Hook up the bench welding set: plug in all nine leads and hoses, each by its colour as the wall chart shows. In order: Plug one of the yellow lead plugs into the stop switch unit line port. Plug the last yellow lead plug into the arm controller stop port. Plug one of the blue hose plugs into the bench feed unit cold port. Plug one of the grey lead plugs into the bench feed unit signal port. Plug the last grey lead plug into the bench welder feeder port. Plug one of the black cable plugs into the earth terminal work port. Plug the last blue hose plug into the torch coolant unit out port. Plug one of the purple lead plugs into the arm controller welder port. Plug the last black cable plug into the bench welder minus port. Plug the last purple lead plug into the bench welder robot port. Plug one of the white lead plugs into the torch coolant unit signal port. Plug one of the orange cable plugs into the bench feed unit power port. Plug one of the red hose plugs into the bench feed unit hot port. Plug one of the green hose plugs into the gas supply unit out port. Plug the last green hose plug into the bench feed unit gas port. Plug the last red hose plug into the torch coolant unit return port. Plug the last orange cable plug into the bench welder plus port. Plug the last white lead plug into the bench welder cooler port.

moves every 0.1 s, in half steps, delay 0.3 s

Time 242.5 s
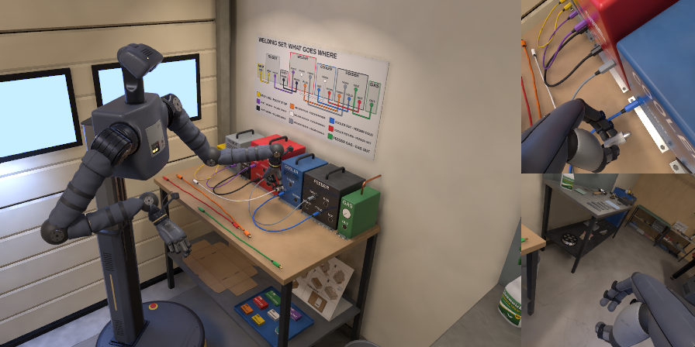C526 R434741564518598507574491433023t515528624i524566626m506566625r490541566l478539560e336704539 L528752716536590476559458431011t515467624i523442626m506441625r490457556l478458551e446707706

hold
hold
L519498517498494502500
L535496535497488503500
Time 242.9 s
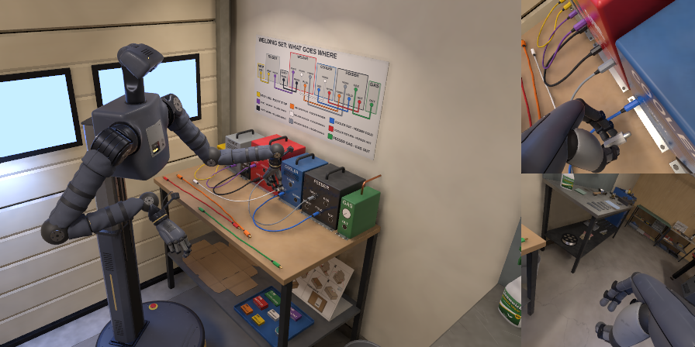C526 R434741564518598507574491433023t515528624i524566626m506566625r490541566l478539560e336704539 L528753716536590476559458431011t515467624i523442626m506441625r490457556l478458551e446707705

L535496535t502481493
L526500522500498502500
L515500514
L508498508
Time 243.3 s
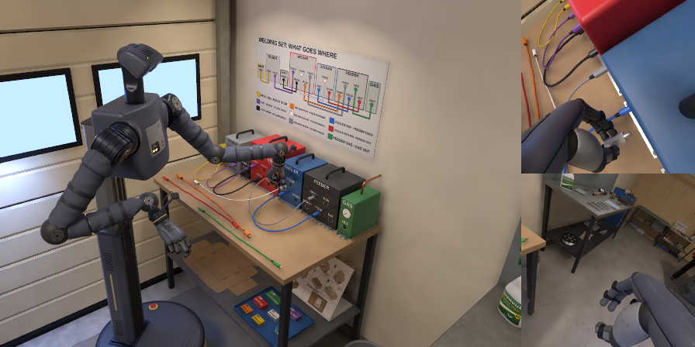C526 R435741564518598507574491433023t515528624i524566626m506566625r490541566l478539560e336704539 L534752721536590477563458434011t515467624i523442626m506441625r490457556l478458551e453702706

L507498506
L509498506
L508500508
L508500508
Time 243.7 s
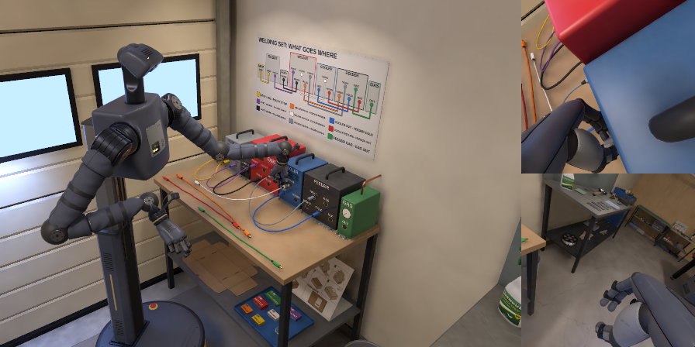C526 R434741564518598507574491433023t515528624i524566626m506566625r490541566l478539560e336704539 L536752724536590477563458434010t515467624i523442626m506441625r490457556l478458551e456700706

hold
hold
hold
hold
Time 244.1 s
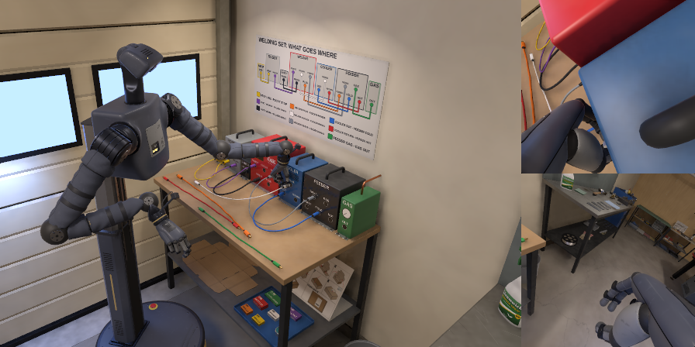C526 R434741564518598507574491433023t515528624i524566626m506566625r490541566l478539560e336704539 L537752724535591477563458434010t514467624i523442626m506440625r490457556l478458551e457698706

L509496504t504478492i498513495m500511495
L515496507t506470487i497517493m499514493
L519496508t506469486i497518492m499515492
L519496508
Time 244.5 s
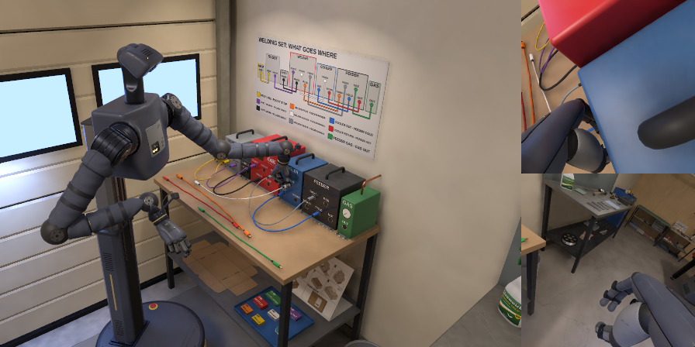C526 R434741564518598507574491433023t515528624i524566626m506566625r490541566l478539560e336704539 L538752725535591477563459434010t513466624i523442626m506440625r490457556l478458551e458698706

L518496510
L520498513
L518498512
hold
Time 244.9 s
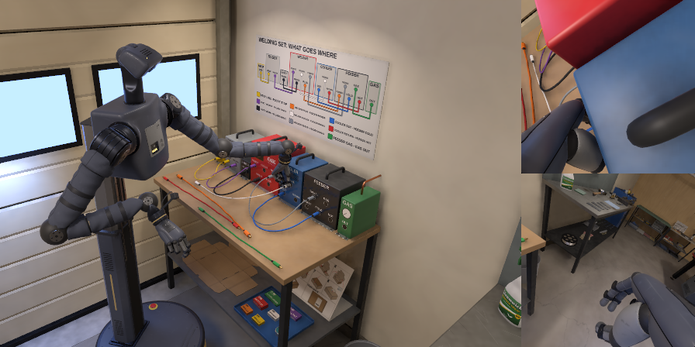C526 R434741564518598507574491433023t515528624i524566626m506566625r490541566l478539560e336704539 L539752725535591476563459435010t512465624i520441626m505441624r490457556l478458551e460696705

hold
L500498500t508472488
L489500495t508475490i501517493m500513494
L489502495t507477491i501516493m500512494
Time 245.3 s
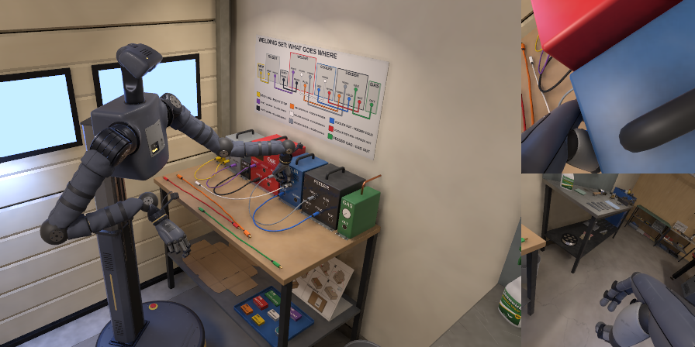C526 R434741564518598507574491433023t515528624i524566626m506566625r490541566l478539560e336704539 L540752726535591476563459435009t511465624i520441626m505440624r490457556l478458551e460695705

Lt505478492i499515494m500511495
Lt503479492i497513495m500510495
hold
Lt502482494i497511496m500508497
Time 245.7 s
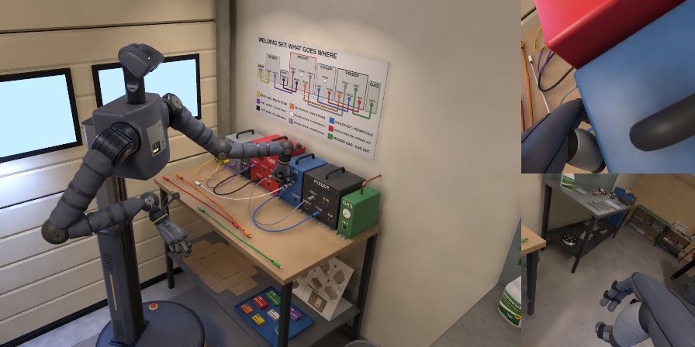C526 R435741564518598507574491433023t515528624i524566626m506566625r490541566l478539560e336704539 L538752725536590477563458434010t516467624i525442625m506441624r490457556l478458551e458698706

Lt501492498i499505499m500504499
Lt500501500i501500500m499500500
Lt500501500i501498500m499498500
Lt500502500i500497500m500497500
Lt500503500i499496500m500496500
Lt500504500i499494500m500495500r500502502l500501501
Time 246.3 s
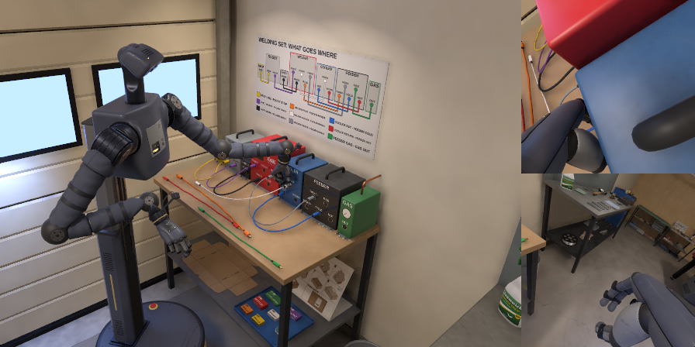C526 R434741564518598507574491433023t515528624i524566626m506566625r490541566l478539560e336704539 L538752725536590477563458434013t516469625i525441626m506440625r490457556l478458551e457698706

L500500500m500497500r500502506l500502505
Lt499501500r500500505l500501504
Lr500501503l501502504
Lr500500502l501501504
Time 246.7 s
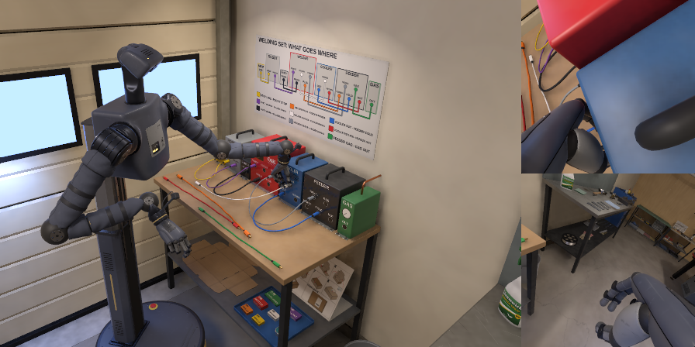C526 R434741564518598507574491433023t515528624i524566626m506566625r490541566l478539560e336704539 L538752725536591477563458434022t516472625i524436626m506435625r490459557l478459551e457698706

Lt500499500r500500502l501501504
Lr500500502
L496492501r500500502
L487482501r500500502
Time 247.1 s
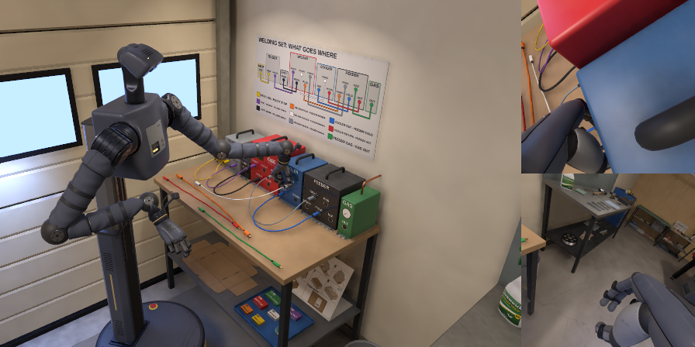C526 R434741564518598507574491433023t515528624i524566626m506566625r490541566l478539560e336704539 L538752725536591477563458434024t515473625i524434626m506434625r490459562l479461557e457698706

L475474494r500500502e474514517
L462470485
L449474472
L436482457
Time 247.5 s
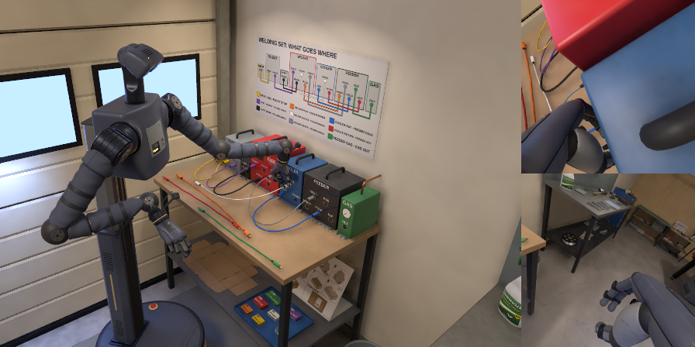C526 R435741564518598507574491433023t515528624i524566626m506566625r490541566l478539560e336704539 L536749725536590477563458434023t515472625i524434626m506434625r490459565l479461559e454700708

L451490464
L479496485
hold
hold
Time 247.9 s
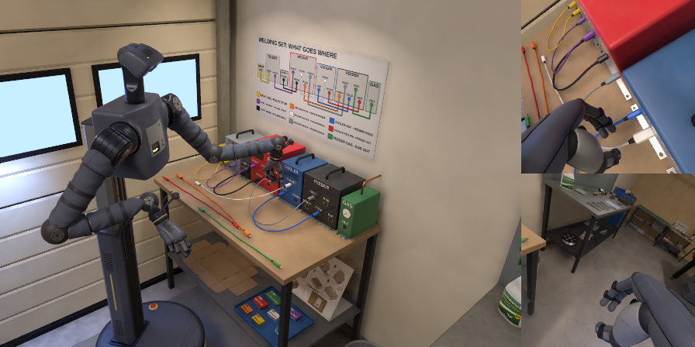C526 R434741564518598507574491433023t515528624i524566626m506566625r490541566l478539560e336704539 L526745719536590477563458434023t515472625i524434626m506434625r490459566l479461559e446706708

hold
L488498489502510500500
L474498478503522503500
L469498474505526503500
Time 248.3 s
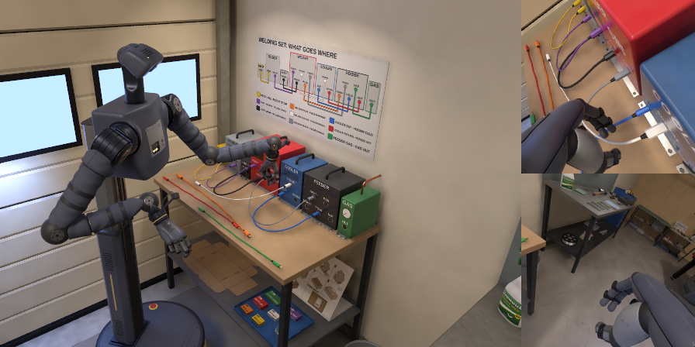C526 R435741564518598507574491433023t515528624i524566626m506566625r490541566l478539560e336704539 L523744717536591477563458434023t515472625i524434626m506434625r490459566l479461559e444707708

L472498477505524503500
L485500486503516503500
hold
hold
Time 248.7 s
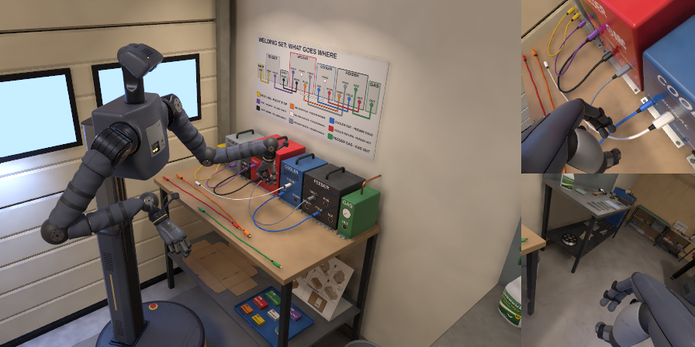C526 R434741564518598507574491433023t515528624i524566626m506566625r490541566l478539560e336704539 L518744713531592475553462424023t515472625i524434626m506434625r490459566l479461559e439710709

hold
hold
L500498502
L500498502
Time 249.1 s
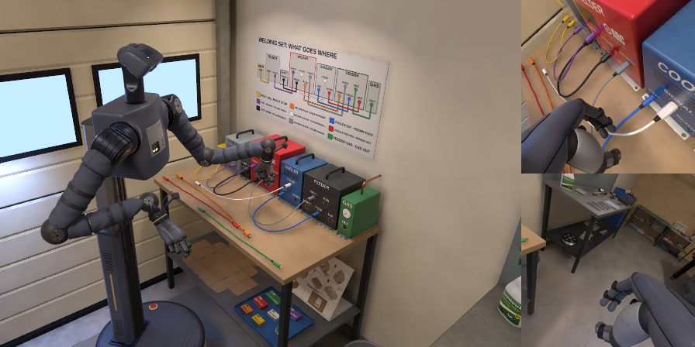C526 R434741564518598507574491433023t515528624i524566626m506566625r490541566l478539560e336704539 L517744712528592474549463421023t515472625i524434626m506434625r490459566l479461559e438710710

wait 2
B500500496
B500500486
B500500472
L501498496 B500500458
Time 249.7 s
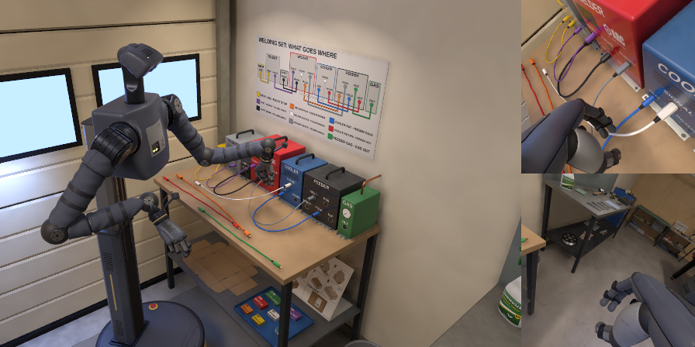C526 R434741564518598507574491433023t515528624i524566626m506566625r490541566l478539560e336704539 L517744712528592474550463422023t515472625i524434626m506434625r490459566l479461559e438710710

R498500498 B500500447
B500500438
L500500498 B500500432
R498500500 B500500428
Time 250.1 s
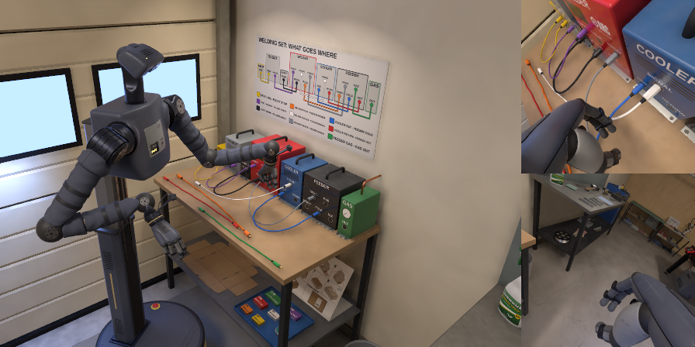C526 R429741560518598505568491427023t515528624i524566626m506566625r490541566l478539560e329704542 L523744701526592472543463418023t515472625i524434626m506434625r490459566l479461559e444710705

B500500428
L498500500 B500500432
B500500439
B500500448
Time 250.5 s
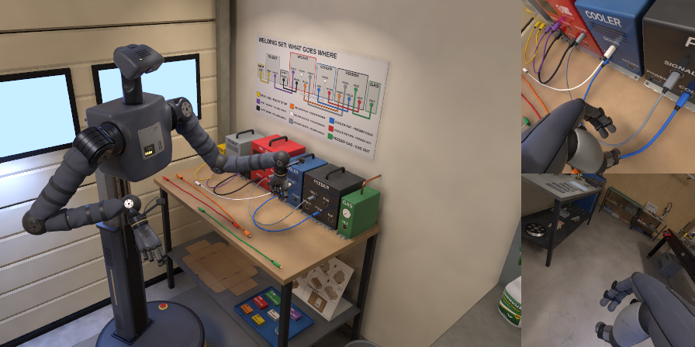C526 R412741549519598501550491414023t515528624i524566626m506566625r490541566l478539560e308704557 L535744664519592467523463410023t515472625i524434626m506434625r490459566l479461559e462710684

B500500459
L502500502 B500500472
R502500500 L501500504 B500500486
R504500501
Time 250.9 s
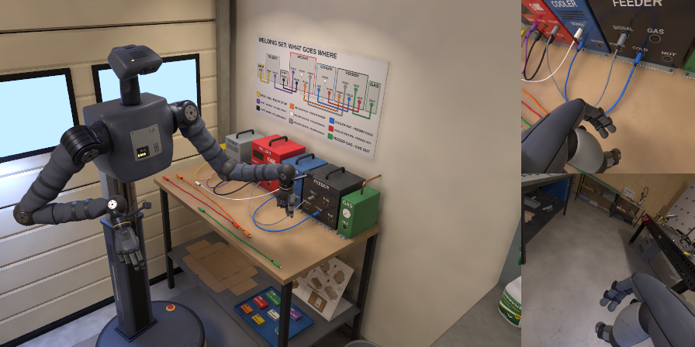C526 R397741543519598498534491406023t515528624i524566626m506566625r490541566l478539560e297704568 L539744635513592464507463407023t515472625i524434626m506434625r490459566l479461559e469710669

L499500504
hold
L500500500
hold
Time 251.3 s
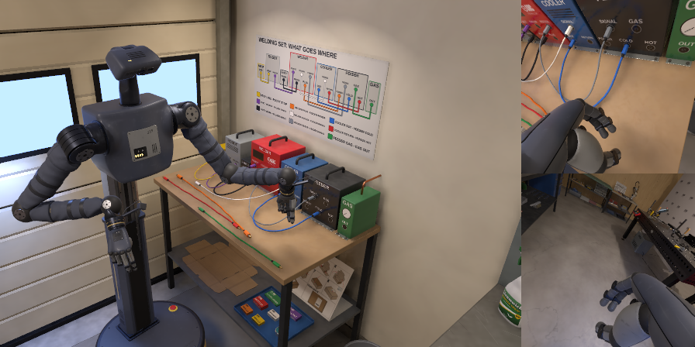C526 R394741543519598497530491405023t515528624i524566626m506566625r490541566l478539560e296704570 L539744629512592463503463407023t515472625i524434626m506434625r490459566l479461559e470710667

hold
L474508517505514497500t500502500i500499500m500498501
L447518533511528496500
L436520539513532495500m500498500
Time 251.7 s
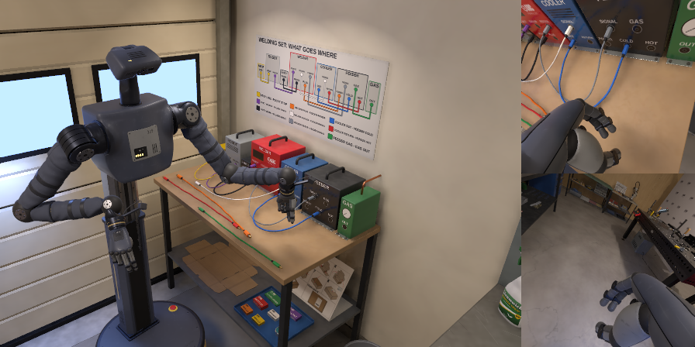C526 R394741543519598497530491405023t515528624i524566626m506566625r490541566l478539560e296704570 L539744629512592463503463407023t515472625i524434626m506434625r490459566l479461559e470710667

L436518539512532494500
L438520537510534494500
L441522536510534492500e451490581
L441520536510532492500e453482581
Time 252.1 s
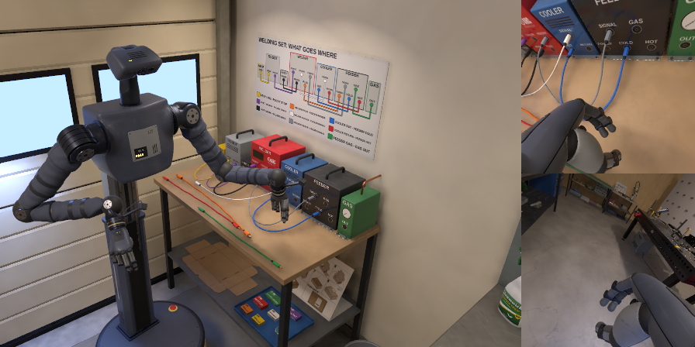C526 R394741543519598497530491405023t515528624i524566626m506566625r490541566l478539560e296704570 L528747636508595469484470406026t515474625i524433626m506432625r490459566l479461559e460713681

L438520537510532492500
L438520539510532490500
L438520537509532490500
L439520535507532489500
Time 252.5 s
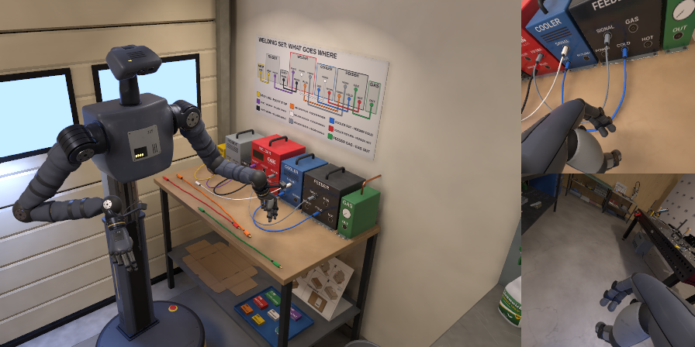C526 R394741543519598497530491405023t515528624i524566626m506566625r490541566l478539560e296704570 L515752645507596474459479411026t515474625i524433626m506432625r490459566l479461559e449709698

L440520538507534489500e454448574
L440520538507534489500e459440571
L440520538505532489500e457438562
L440520538503532486500e456436556
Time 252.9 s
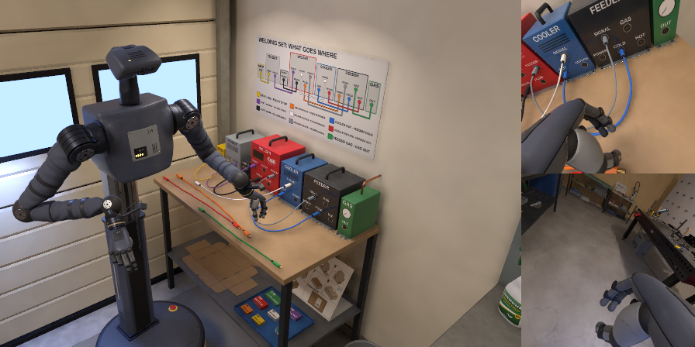C526 R394741543519598497530491405023t515528624i524566626m506566625r490541566l478539560e296704570 L501756653509597479437489423026t515474625i524433626m506432625r490459566l479461559e437700715

L443518534503530488500e463440547
L463512520501518494500e478464526
L488504508500506498500
hold
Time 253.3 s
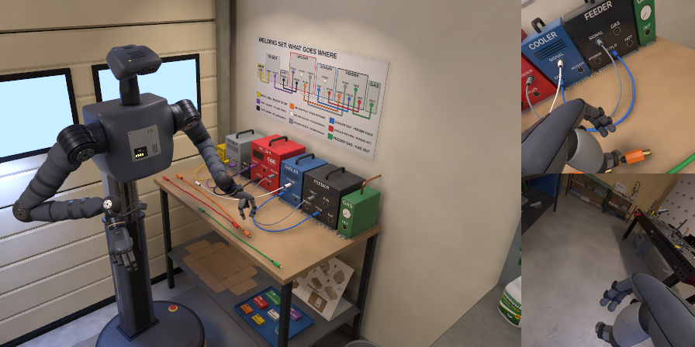C526 R394741543519598497530491405023t515528624i524566626m506566625r490541566l478539560e296704570 L490760661512597480421497439027t515474625i524433626m506432625r490459566l479461559e430690725

hold
hold
L500500500
L510512482504502499500
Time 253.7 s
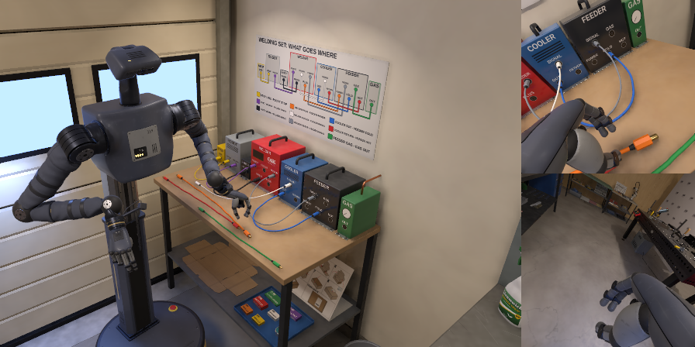C526 R394741543519598497530491405023t515528624i524566626m506566625r490541566l478539560e296704570 L485762663513597479416500446027t515474625i524433626m506432625r490459566l479461559e427685728

L527532453512506501500
L531552446514506503500
L520564466508504502500e519550455
L507560489e506528473
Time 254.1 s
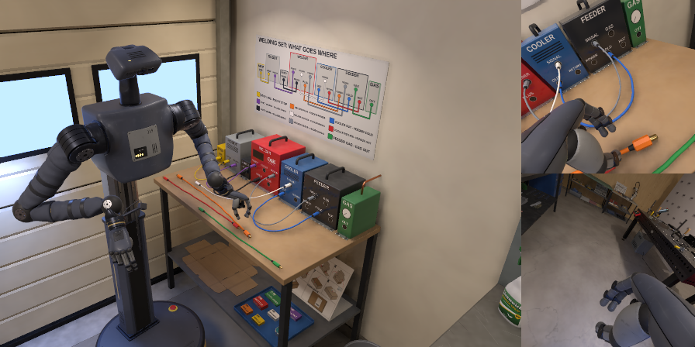C526 R394741543519598497530491405023t515528624i524566626m506566625r490541566l478539560e296704570 L487764661513597482415502447027t515474625i524433626m506432625r490459566l479461559e430692724

L500546500e498518483
L498528502500500500500
hold
L500506500
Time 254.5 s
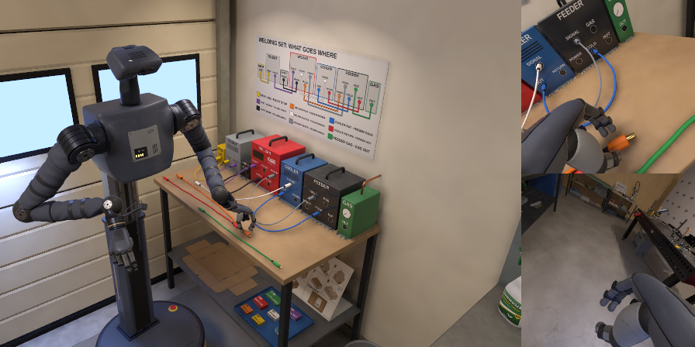C526 R394741543519598497530491405023t515528624i524566626m506566625r490541566l478539560e296704570 L490777654512598487414503449027t515474625i524433626m506432625r490459566l479461559e432700716

hold
hold
Lt501495500i500507499m500504500
hold
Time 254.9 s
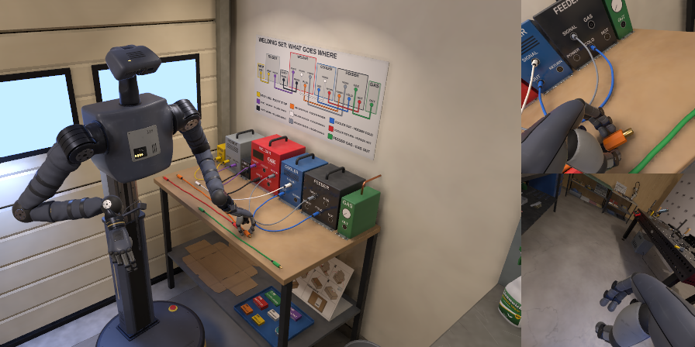C526 R394741543519598497530491405023t515528624i524566626m506566625r490541566l478539560e296704570 L490778654512598487414504449026t515474624i524433626m506432625r490459566l479461559e432700716

Lt501494500i500506500m500504500
Lt501494499i500504500m500504500
Lt501498499i500499500m500504500
Lm500504500
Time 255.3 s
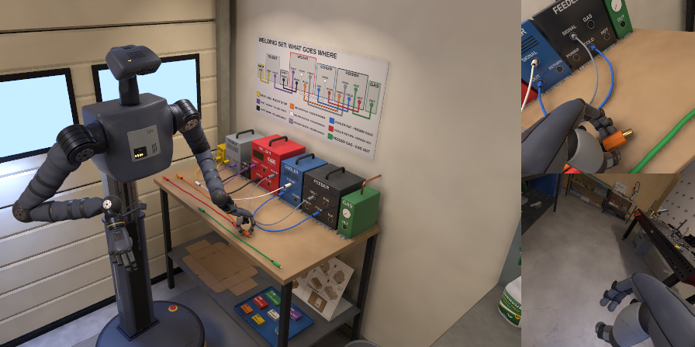C526 R394741543519598497530491405023t515528624i524566626m506566625r490541566l478539560e296704570 L490778654512598486414503450020t514472625i524439625m506436625r490459566l479461559e432700716

Lm500502501
Lt501491498i499505499m500501499
Lt501483496i499509498m500504498r500500497l500499498
Lt502478493i498511497m500507497l501500497
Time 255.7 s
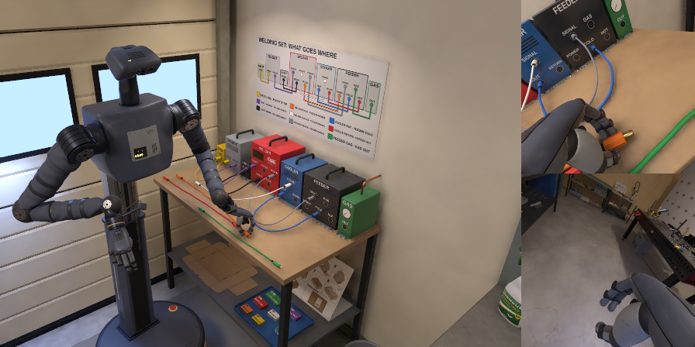C526 R394741543519598497530491405023t515528624i524566626m506566625r490541566l478539560e296704570 L490778654512598487414503450018t515472624i524438625m506440625r490459566l479461559e432700716

Lr500500497l501500497
L500504502m499508497r500500497l501500497
Lt501481494
Lr500500497l500500498
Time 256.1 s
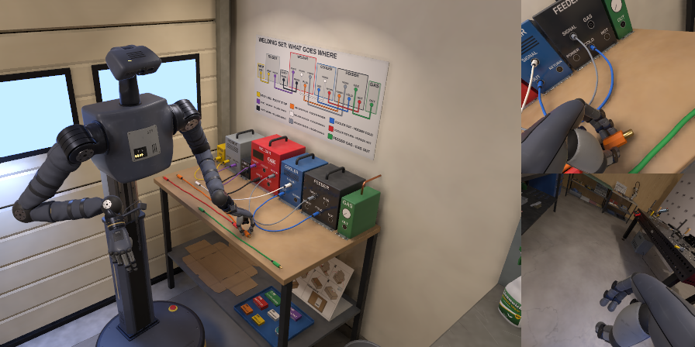C526 R394741543519598497530491405023t515528624i524566626m506566625r490541566l478539560e296704570 L490778654512598487414504450015t515469624i524440626m506439624r490459563l479461557e432700716

Li499511496r500500497l500500498
L499494504
L499474504r499499498l500499498
L510450509500496500500t502484495i498509497m500507497
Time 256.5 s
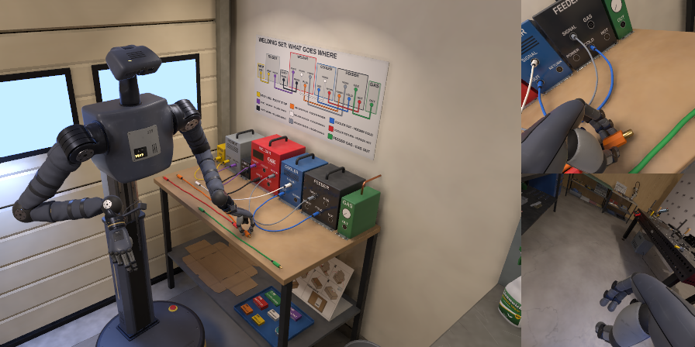C526 R394741543519598497530491405023t515528624i524566626m506566625r490541566l478539560e296704570 L490778654512598487414504450014t515469624i523440626m506439624r490459560l479461554e432701716

L529434519499488504500t502487497i498507498m500506498r500499498e520474521
L550436534497478505500r500499499l500499499e529476517
L567452546494468507500t502485496r500499499e531484509
L571470547494464507500t502486496r500499499l500499499e527496498
